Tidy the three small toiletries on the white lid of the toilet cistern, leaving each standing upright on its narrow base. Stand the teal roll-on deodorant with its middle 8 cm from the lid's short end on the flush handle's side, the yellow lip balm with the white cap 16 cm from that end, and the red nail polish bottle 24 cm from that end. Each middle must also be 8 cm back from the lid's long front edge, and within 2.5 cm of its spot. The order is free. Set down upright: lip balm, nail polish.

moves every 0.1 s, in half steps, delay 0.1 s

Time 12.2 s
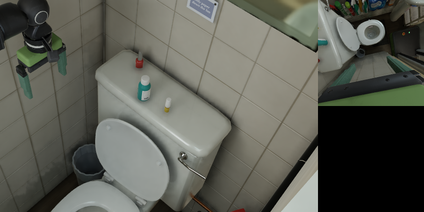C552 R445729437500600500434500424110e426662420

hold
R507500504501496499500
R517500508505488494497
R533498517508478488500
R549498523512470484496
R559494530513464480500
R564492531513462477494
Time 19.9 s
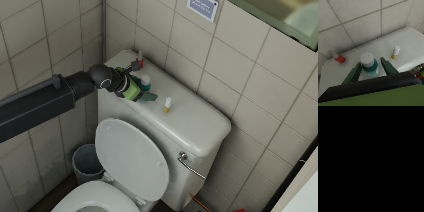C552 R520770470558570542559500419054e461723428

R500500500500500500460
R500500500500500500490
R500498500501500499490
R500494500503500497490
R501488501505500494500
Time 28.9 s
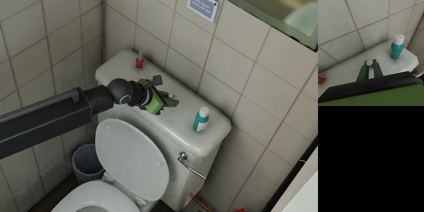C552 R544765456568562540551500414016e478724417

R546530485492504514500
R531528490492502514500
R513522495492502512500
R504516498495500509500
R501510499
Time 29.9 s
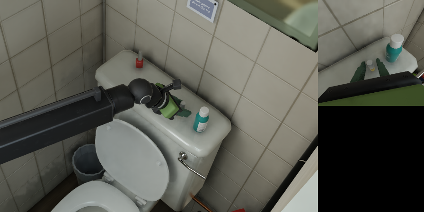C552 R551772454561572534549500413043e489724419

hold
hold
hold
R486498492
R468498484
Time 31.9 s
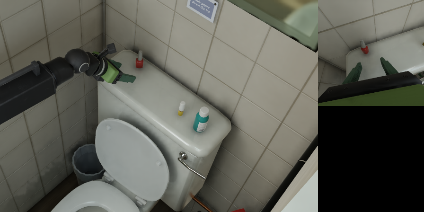C552 R501769491554568549568500426066e447724442

hold
hold
hold
hold
R510502509499500501500
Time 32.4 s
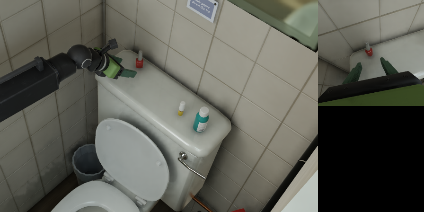C552 R502769494554568550568500427066e447724443

R522506520497500503500
R540510536496500504500
R552514547495500506500
R553512549495500506500
R546512542495500506500
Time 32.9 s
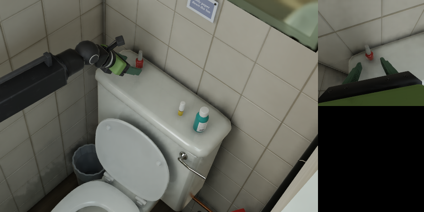C552 R507770499552570549568500427066e454724449

R532508530
R521504519
R510502509499500501500
hold
hold
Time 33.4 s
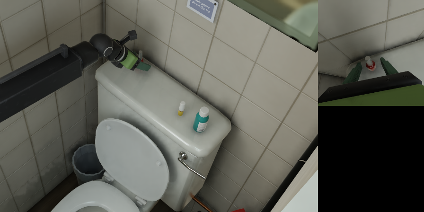C552 R514772505550573547568500427066e462724457

R500500500500500500460
R500498500500500500460
R500500500500500500460
R500500500500500500460
R500500500500500500465
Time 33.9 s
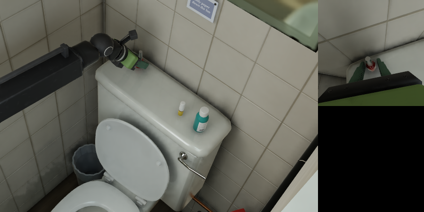C552 R514772505550573547568500427032e462724457

hold
R500498500
R501494501503500497500
R501488501505500494500
R501476501509500490500
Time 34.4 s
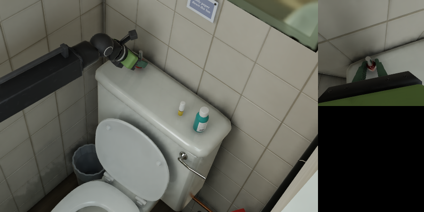C552 R514772505550572547568500427031e462724457

R501466501514500485500
R501466501514500485500
R501472501511500488500
R501484501
R501492501
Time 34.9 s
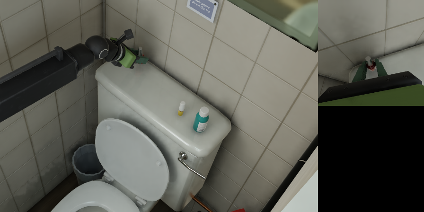C552 R515766506557563553568500427031e458724453

hold
hold
R508500486500502500500
R517500467500504500500
R534500436500508500500
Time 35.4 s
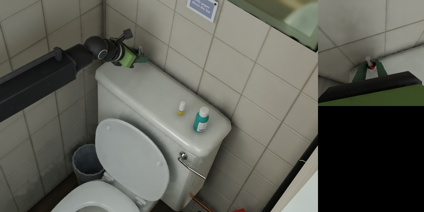C552 R515765505557562553568500426031e459724452

R547500410500510500500
R558500393500514500500
R562500386500514500500
R559502388499514501500
R556506394497514503500
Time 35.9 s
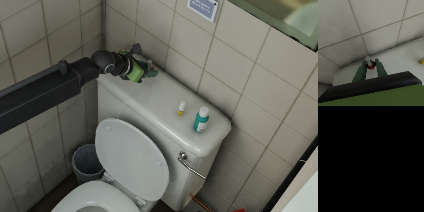C552 R525765487561562549562500422031e464724439

R546516409495512506500
R536524425491510510500
R523528448491506513500
R513528468491504513500
R506522484492502512500
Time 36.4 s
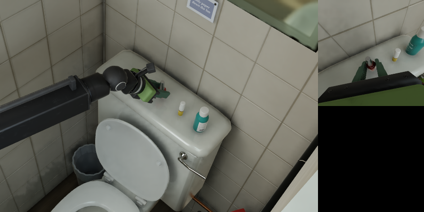C552 R534769468561568541556500417031e474724426

R504516493493502507500
R500510497
R500506500497500503525
hold
hold
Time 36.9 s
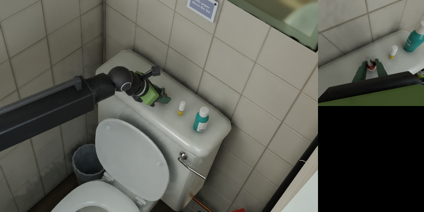C552 R535772466558573538555500417040e476724427

hold
hold
hold
R488500492
R472498483
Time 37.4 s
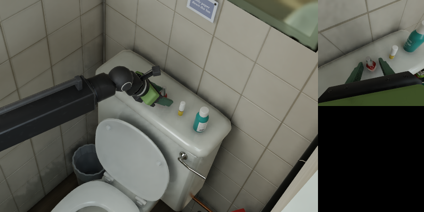C552 R535772466557573538555500417056e475724427

R446496464501500499500
R426490451504500496500
R410484439507500493500
R404478436507500490500
R410474439508500488500
